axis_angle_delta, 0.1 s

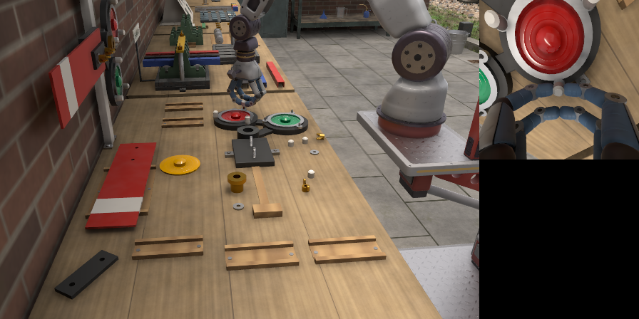R 691 -301 33, -2 -2 -100, 77 -64 -1, 11, tips 19 -14 131, 18 13 130, -18 7 128, -18 -6 128. Base. Camera 833 1012 522, -8 -88 -47, -100 9 -1

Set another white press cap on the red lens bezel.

position: 0.0 0.0 -0.8; gripper: 1.1; thumb: 0.0 -0.1 0.0; index: 0.0 0.0 0.1; middle: 0.0 0.1 0.0; ring: 0.0 -0.1 0.0
base: 0.0 0.0 0.0
